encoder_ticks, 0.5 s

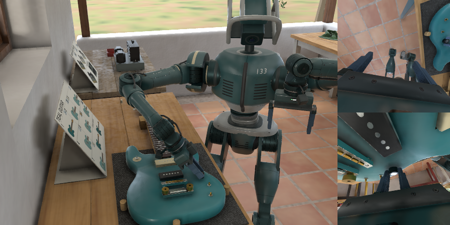R joints 91 44 -103 94 -56 60 -68, 459 -98 66, -15 58 -80, -97 -26 0, 23. L joints 119 47 -95 114 -65 97 -112, 377 176 245, 0 0 -100, 0 -100 0, 110. Torso joints 343. Base. Camera 1404 113 745, -86 -29 -42, -32 95 -2
3082,2546,877,3115,1414,2726,1274,23,3405,2586,968,3345,1308,3153,768,110,343,0,0,2048

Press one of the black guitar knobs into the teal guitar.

3084,2547,878,3115,1413,2730,1275,35,3406,2586,968,3345,1308,3153,769,110,344,0,0,2048
